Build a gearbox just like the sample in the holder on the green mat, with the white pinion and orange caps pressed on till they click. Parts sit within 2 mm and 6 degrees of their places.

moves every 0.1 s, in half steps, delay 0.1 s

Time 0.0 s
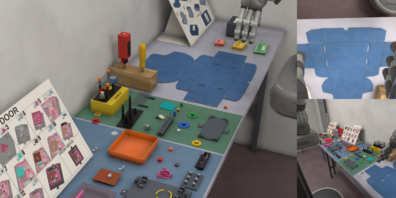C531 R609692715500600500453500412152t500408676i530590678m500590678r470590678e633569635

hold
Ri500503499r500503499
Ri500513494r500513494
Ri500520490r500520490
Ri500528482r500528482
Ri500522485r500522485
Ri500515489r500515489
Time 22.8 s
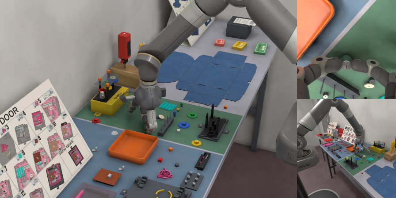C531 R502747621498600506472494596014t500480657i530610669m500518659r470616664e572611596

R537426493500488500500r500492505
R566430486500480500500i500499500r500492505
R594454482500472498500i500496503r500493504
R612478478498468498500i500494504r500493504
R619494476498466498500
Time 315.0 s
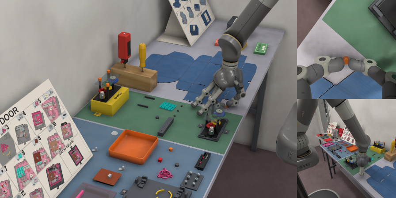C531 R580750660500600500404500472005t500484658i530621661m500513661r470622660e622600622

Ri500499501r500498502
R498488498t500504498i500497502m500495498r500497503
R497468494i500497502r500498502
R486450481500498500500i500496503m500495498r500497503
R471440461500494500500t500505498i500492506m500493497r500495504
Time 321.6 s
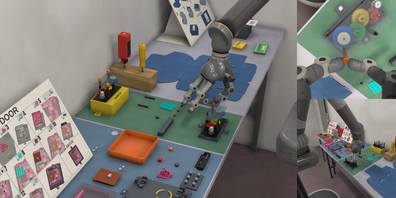C531 R564733638494600494407492464005t500484658i530604672m500512660r470602673e624590609

R502504500
R502504500i500499500r500497501
R500502500
hold
Ri500498500
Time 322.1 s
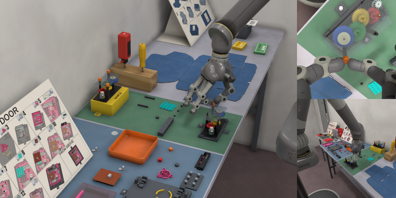C531 R564734638494600494407492464005t500484658i530598675m500512660r470595676e624590609

hold
Rt500503499i500499500m500496498
Rt500500499i500502500m500499500
Rt500498500m500502500
Rt500497500i500501500m500503500
Rt500496500m500505500
Rt500497500i500506497r500507497
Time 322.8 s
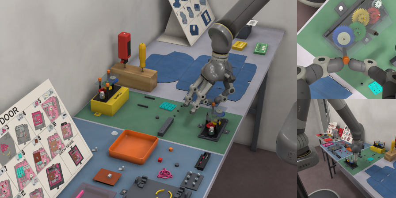C531 R564734638494600494407492464009t500482658i530598675m500515660r470594676e624590609

Ri500516491m500503500r500518490
Ri500516490r500520489
Ri500513491r500518488
Ri500506495r500514489
Ri500508494r500510492
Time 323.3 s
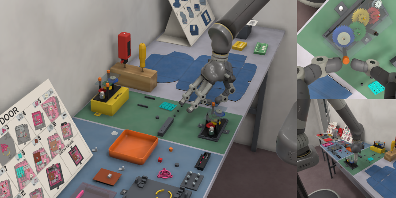C531 R564734638494600494407492464014t500480657i530612668m500517660r470616664e624590609

hold
Rr500503497
R498488498500504500500t500499500i500505496m500501500r500501499
R495466493500510500500i500505495
R487464483500526498500i500505495
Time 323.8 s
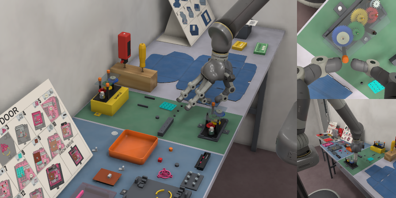C531 R563732638494600494406492466015t500480658i530620661m500518660r470624657e624590608

R477482470500550498500i500505496
R467498461500564498500
R464502457500572498500
R464504455500574498500
R462504452500574498500
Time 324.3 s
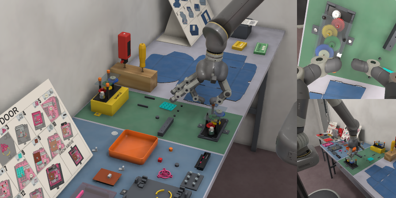C531 R556729629493600498402494519016t500479657i530624657m500518660r470625657e618586598

R462504454500574498500
R462504454500576498500
R462504454500576498500
R462504454500574498500
R462504454500574498500
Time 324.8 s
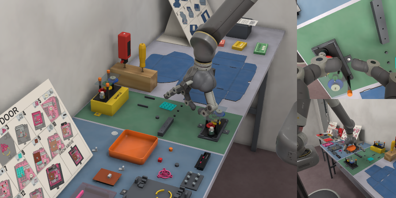C531 R544730615496600502445496584016t500479657i530625657m500518660r470625657e605585588

R462504454498576498500
R464504455498576500500e470508479
R464504457498574500500
R464504457498574500500
R462506454498574500500
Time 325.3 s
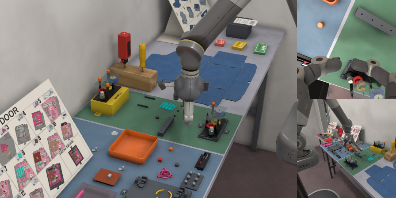C531 R535731604499600502508498600016t500479657i530625657m500518660r470625657e598587582

R462504454498574500500
R464504457498574500500
R465514459498570500500
R469534463498564502500
R476548474498546502500
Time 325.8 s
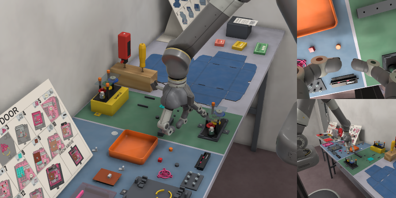C531 R524735591500600500574500567016t500479657i530625657m500518660r470625657e586591573

R489550487500522500500
R498536498
R500516498500500502500
hold
hold
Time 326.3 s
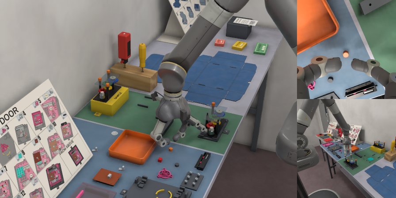C531 R523743589500600500581500559016t500479657i530625657m500518660r470625657e580595573

hold
R500516500
R500532500
R500536500
R500528500e485514513
R502514500
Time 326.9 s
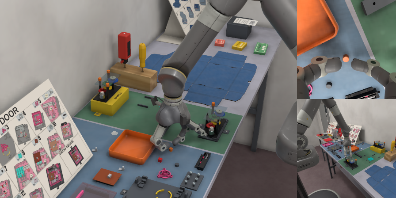C531 R523750589500600500580500559016t500479657i530625657m500518660r470625657e576599575

hold
R500500500
hold
Rt500504501m500495500
Rt500505501
Rt500505500m500495500
